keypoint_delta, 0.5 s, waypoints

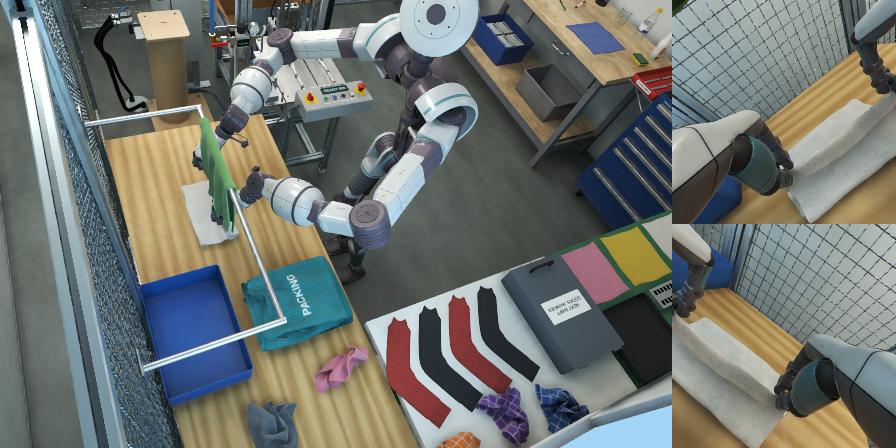R -223 1556 1231, -3 100 -1, -86 -3 -51, 0, tips 20 47 154, 31 64 155, 6 64 154. L -127 1556 1006, -4 100 -1, 97 4 25, 0, tips 21 -45 154, 30 -65 156, 6 -63 154. Base. Camera 1669, 16 82 55, 98 -19 0

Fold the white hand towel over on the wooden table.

R499497501500501500500501500t506538483i497475489m501490495 L499501500501501500501501500t505464484i498526488m501509495 B500500500
